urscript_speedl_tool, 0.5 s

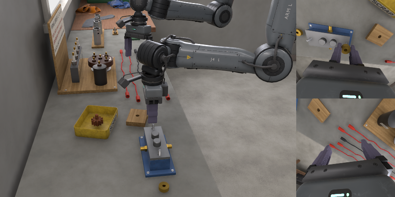R -39 435 1103, -3 99 -15, -78 7 62, 94. L 14 506 763, 0 100 0, -10 0 100, 27. Base. Camera 1465, 0 50 87, 100 0 0

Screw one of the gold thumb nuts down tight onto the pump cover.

speedl(in_tool([0.000, 0.000, 0.000, 0.00, 0.00, 0.00]), a=5) # right
rq_move(0) # right
speedl(in_tool([-0.008, 0.001, 0.029, 0.00, 0.01, -0.22]), a=5) # left
rq_move(207) # left
set_base([0.000, 0.000, 0.000])
